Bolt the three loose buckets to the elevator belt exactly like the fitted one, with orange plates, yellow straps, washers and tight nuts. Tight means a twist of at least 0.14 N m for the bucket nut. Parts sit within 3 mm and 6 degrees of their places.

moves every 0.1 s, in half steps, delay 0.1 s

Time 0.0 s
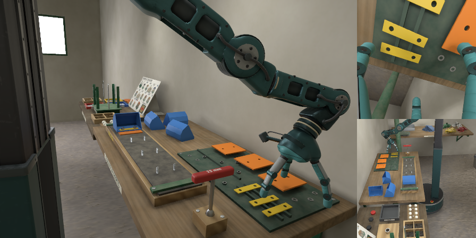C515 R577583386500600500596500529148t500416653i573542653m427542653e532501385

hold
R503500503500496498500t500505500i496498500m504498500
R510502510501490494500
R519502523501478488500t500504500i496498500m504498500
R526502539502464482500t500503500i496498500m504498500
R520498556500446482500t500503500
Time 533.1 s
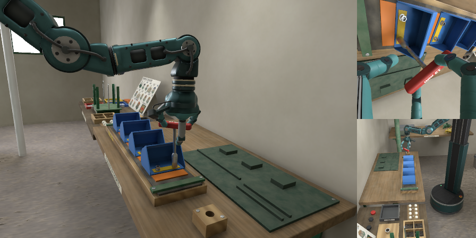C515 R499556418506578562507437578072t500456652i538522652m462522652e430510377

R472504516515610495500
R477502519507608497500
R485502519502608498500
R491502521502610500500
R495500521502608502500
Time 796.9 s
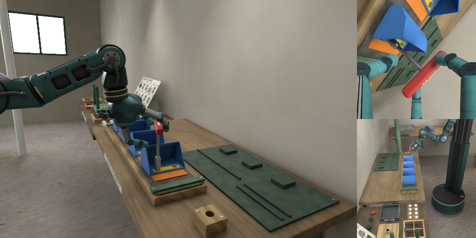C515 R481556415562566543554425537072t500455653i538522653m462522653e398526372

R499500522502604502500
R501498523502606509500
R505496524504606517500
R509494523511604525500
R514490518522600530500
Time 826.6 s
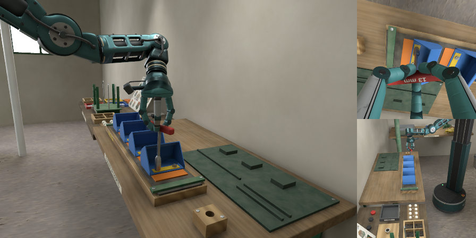C515 R484553416501600500481500598016t500490650i511506651m478513654e426495394

R502458500500482500500t498501499i486500493m527490487
R503446503502478500500t498501500i486500494m527490487
R511446507502456500500t498501500i486500494m527490487
R521452509504434499500t498501499i486500494m527490487
R526462512504420499500t498502499i486500494m527490487
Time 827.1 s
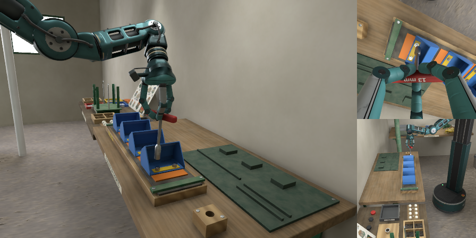C515 R486543417501600501458499591016t500490650i511506651m478513654e425496394

R528474511504414499500t498502499i486500494m527490487
R528484511504412499500t498501500i486500494m527490487
R524496510504418499500t498501499i486500494m527490487
R519522508504436499500t498502499i486500494m527490487
R513542505504458499500t498502499i486500494m527490487
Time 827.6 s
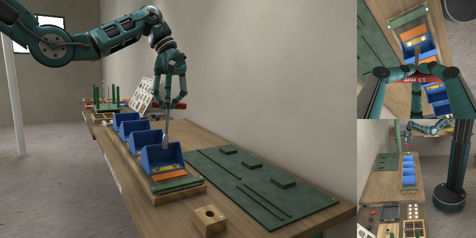C515 R493537420499600505406497535016t500490650i511506651m478513654e425500389

R505542503502478498500t498501500i486500494m527490487
R502528500t498501500i486500494m527490487
R500512500t498502499i486500494m527490487
Rt498502499i486500494m527490487
Rt498502499i486500494m527490487
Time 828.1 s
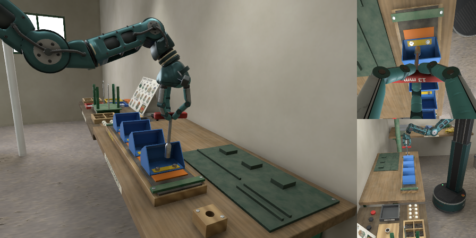C515 R495545421498600506401497515015t500490650i511506651m478513654e424503386

Rt498501499i486500494m527490487
Rt498501499i486500494m527490487
Rt498502499i486501494m526490487
R500500500t498502500i487501494m526490487
Rt498502500i487501494m526490487
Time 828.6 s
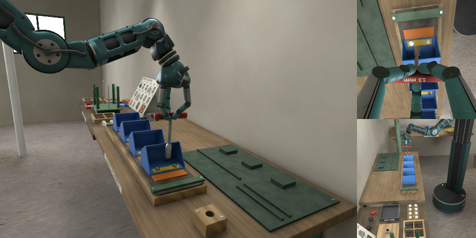C515 R495545421498600506401497516015t500490650i511506651m478513654e423503386

Rt498502499i486501494m526490487
Rt498502499i486500494m526490487
Rt498502499i486500494m526490487
Rt498501499i486501494m526490487
R504502501t498501499i487501494m526490487
R510510502501500496500t498502499i487501494m526490487
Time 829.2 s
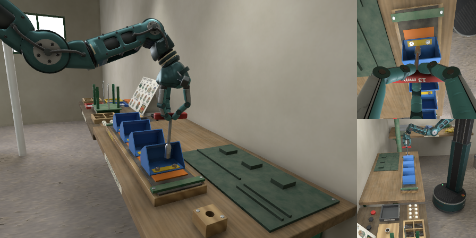C515 R495546421498600506401497516015t500490650i511506651m478513654e424503386

R516518504501500494500t498502500i487501495m526490487
R519524504500500492500t498502500i487501495m526490487
R516522502t498502499i487501495m526490487
R508516502t498502499i486500495m526490487
R502510500500500498500t498502499i486500495m526490487
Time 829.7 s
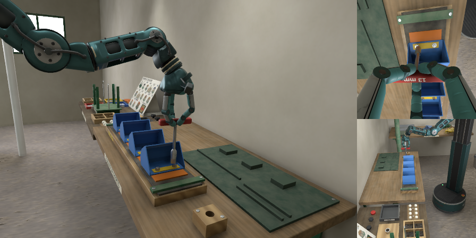C515 R499551422503600506401502516016t500490650i511506651m478513654e424502387

R500508500t498502499i486500494m526490487
R498508500t498502499i487501494m526490487
R498510500t498502499i487501494m526490487
Rt498501499i487501495m526490487
Rt498501499i487501495m526490487
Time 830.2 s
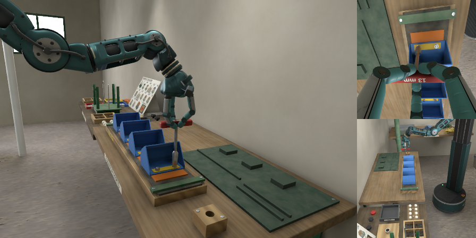C515 R499552422504600507401503516015t500490650i511506650m478513653e424502387

R498510498t498501499i487501495m526490487
Rt498502499i487501495m526490487
Rt498502500i487501495m526490487
R497506497t498502500i487501495m526490487
R498502500t498502499i487501495m526490487
R498498500t498502499i487501495m526490487
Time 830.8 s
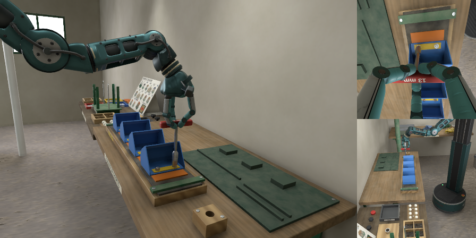C515 R499552422504600507401503516015t500490650i511506650m478513653e424502386

R498494498t498502499i487501495m526490487
Rt498502499i487501495m526490487
R498494498t498502499i487501495m526490487
Rt498502499i487501495m526490487
Rt498502499i487501495m526490487
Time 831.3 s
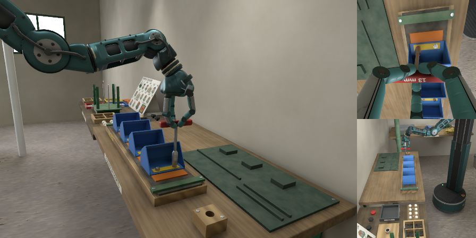C515 R499551421503600506401502516015t500490650i511506651m478513653e424503386

Rt498502499i487501495m526490487
Rt498502499i487501495m526490487
R500502502t498502499i487501495m526490487
R500504502t498502499i487501495m526490487
R500506500t498502499i487501495m526490487
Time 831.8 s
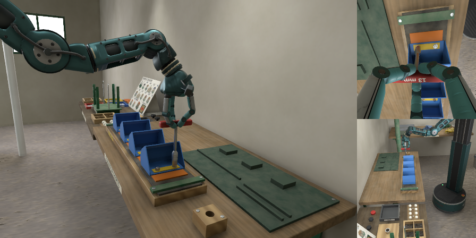C515 R499552422503600506401502516015t500490650i511506651m478513653e424503387

R500508500t498502499i487501495m526490487
R500508500t498502499i487501495m526490487
R500504500t498502499i487501495m526490487
Rt498502499i487501495m526490487
Rt498502499i487501495m526490487
Rt498502499i487501495m526490487
Rt498502499i487501495m526490487
R498500500500504500500t498502499i487501495m526490487
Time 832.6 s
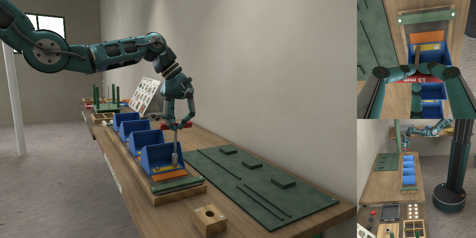C515 R499553422503600506401502516015t500490650i511506651m478513653e424503386

R498500500500512500500t498502499i487501495m526490487
R498500502500524500500t498502499i487501495m526490487
R496500501500538500500t498502499i487501494m526490487
R496500501500538500500t498502499i487501494m526490487
R498500502500528500500t498502500i487501495m526489487
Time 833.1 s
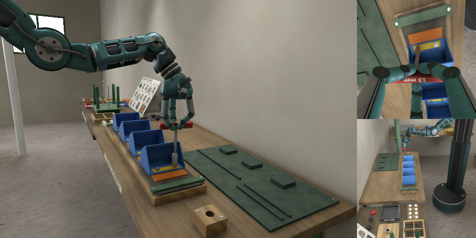C515 R499553421505600506407502536015t500490650i511506650m478513653e424500389

R498500502500516500500t498501499i487501495m527489487
Rt498501499i487501495m527489487
Rt498501499i487501495m527489487
Rt498501500i488501495m527489487
Rt498501500i488501495m527489487
R500500500500498500500t498501500i488501495m527489487
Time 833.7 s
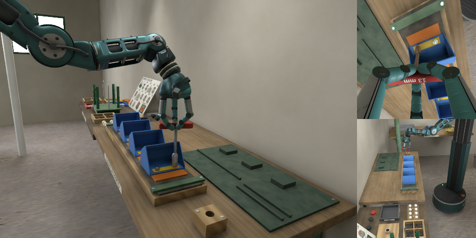C515 R498554422505600505410502544015t500490649i510506650m477513654e424500390

R502500500500488500500t498501499i488501495m527489487
R502496500500482500500t498501499i488501495m527489487
R502488498500480500500t498501499i487501495m527489487
R502468500500484500500t498502500i487501495m527489487
R498446502t498502500i487501495m526489487
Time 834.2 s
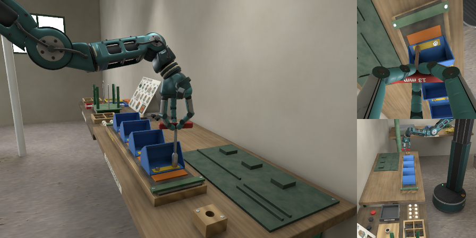C515 R499553422504600506406502533015t500490650i511506650m478513653e424501388

R491424504500498500500t498502499i487501495m526489487
R483404511500496500500t498502499i487501495m526489487
R465402527500492500500t498502499i487501495m526489487
R442414546500486500500t498502499i487501495m526489487
R422444562500482502500t498502499i487501495m526489487
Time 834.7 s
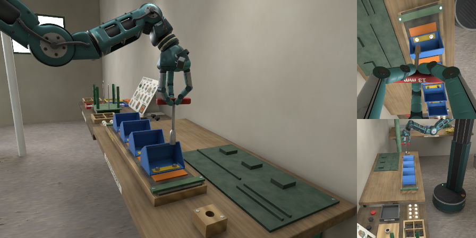C515 R495532425505600506404503527015t500490650i511506650m478513654e424499391

R408474571500478502500t498502499i487501495m526489487
R401496576500476500500t498502499i487501495m526489487
R403508576500476500500t498502499i487501495m526489487
R413514566500478502500t498502499i487501495m526489487
R428514555502482502500t498502499i487501495m526489487
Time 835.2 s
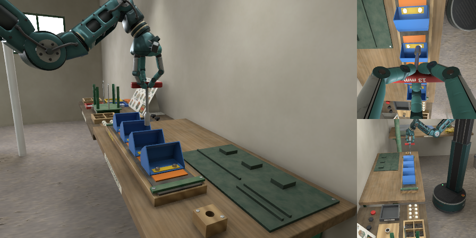C515 R471525444504600507400503507015t500490650i511506650m478513654e413503400

R446512541502488500500t498502499i487501495m526489487
R465506527502492500500t498502499i487501495m526489487
R482502514t498502499i487501495m526489487
Rt498502499i487501495m526489487
R500498500500498500500t498502499i487501495m526489487
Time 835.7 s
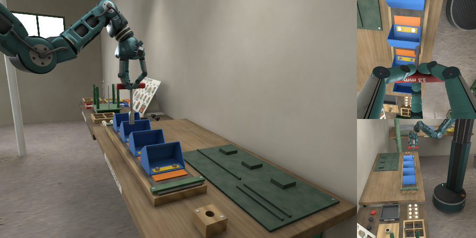C515 R458528454502600508400503496015t500490650i511506650m478513654e406505403

Rt498502499i487501495m526489487
Rt498502499i487501495m526489487
Rt498502499i487501495m526489487 B505500501
Rt498502499i487501495m526489487 B518500505
Rt498502499i487501495m526489487 B534500510
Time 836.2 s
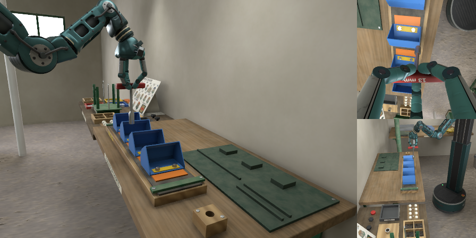C515 R458528454502600508400503495015t500490650i511506650m478513654e406505404

Rt498502499i487501495m526489487 B546501514
Rt498502499i487501495m526489487 B551501516
Rt498502499i487501495m526489487 B548501514
Rt498502499i487501495m526489487 B538500510
Rt498502499i487501495m526489487 B523500506
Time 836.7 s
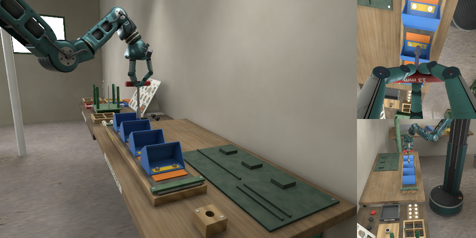C515 R461529482502600507400502491015t500490650i511506650m478513654e410505427

Rt498502499i487501495m526489487
Rt498502499i487501495m526489487
Rt498502499i487501495m526489487
Rt498502499i487501495m526489487
Rt498502499i487501495m526489487
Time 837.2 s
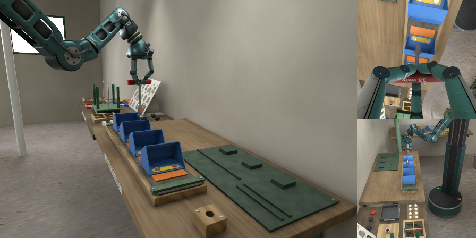C515 R460527486502600508401503489015t500490650i511506650m478513654e411505433

Rt498502499i487501495m526489487
Rt498502499i487501495m526489487
Rt498502499i487501495m526489487
Rt498502499i487501495m526489487
Rt498502499i487501495m526489487
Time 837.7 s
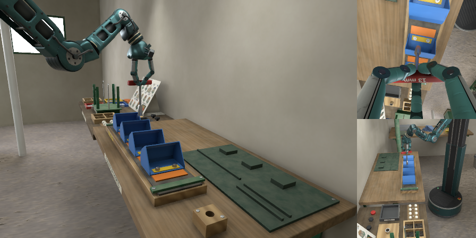C515 R461528487502600508401502490015t500490650i511506650m478513654e412505433

R500496502t498502499i487501495m526489487
R499488504t498502499i487501495m526489487
R500484502500502500500t498502499i487501495m526489487
R500494498t498502499i487501495m526489487
R498516498500502500500t498502499i487501495m526489487
